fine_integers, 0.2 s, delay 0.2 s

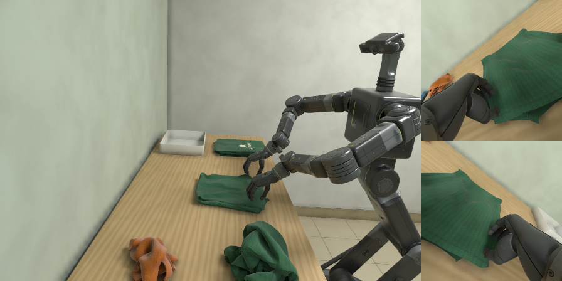R 482 -172 52, 12 7 -99, 99 -1 12, 32, tips 15 23 125, 21 71 125, 4 71 125, -13 71 122, -28 73 109. L 486 79 51, 12 -7 -99, -99 1 -12, 28, tips 15 -25 124, 21 -69 125, 4 -68 125, -13 -69 122, -28 -71 109. Base. Camera 669 1338 678, 2 -96 -29, -100 -4 5
48171,-17190,5181,21945,21849,2063,3233,1486,2326,12453,2099,7057,12544,356,7061,12542,-1279,7103,12189,-2778,7320,10938,48602,7886,5136,-21751,22075,-2016,2830,1466,-2526,12436,2085,-6872,12520,422,-6840,12543,-1260,-6932,12164,-2767,-7109,10950,0,0,0

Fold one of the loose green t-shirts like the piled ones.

48533,-17253,3599,21941,21839,2069,4967,1485,1443,12455,2093,7921,12546,359,7916,12547,-1278,7960,12184,-2772,8103,10930,48912,7926,3522,-21745,22081,-2021,4954,1465,-1458,12434,2086,-7926,12522,422,-7905,12542,-1259,-7979,12163,-2765,-8178,10946,6,-27,0
